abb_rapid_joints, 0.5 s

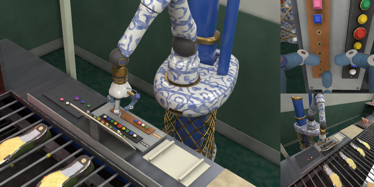R joints 3 21 -26 129 18 34 4, 366 -152 33, 0 2 -100, 67 -74 -1, 27, tips 0 -22 132, 19 11 132, -19 11 133. Torso joints 464. Base. Camera 1563 471 1068, -75 -34 -57, -42 91 2
MoveAbsJ [3.4,21.0,-26.4,129.5,18.3,33.6,3.9], vmax, fine, tool0;
g_MoveTo 27.5;
Set_thumb [0.0,-21.8,132.4];
Set_index [19.1,10.7,132.3];
Set_middle [-18.7,10.5,132.5];
Set_torso [464.4];
Set_base [0.0,0.0,0.0];

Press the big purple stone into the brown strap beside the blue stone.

MoveAbsJ [18.4,27.9,-27.7,118.9,19.3,37.7,-11.0], vmax, fine, tool0;
g_MoveTo 27.7;
Set_thumb [0.0,-21.9,132.5];
Set_index [19.2,10.6,132.2];
Set_middle [-18.5,10.6,132.5];
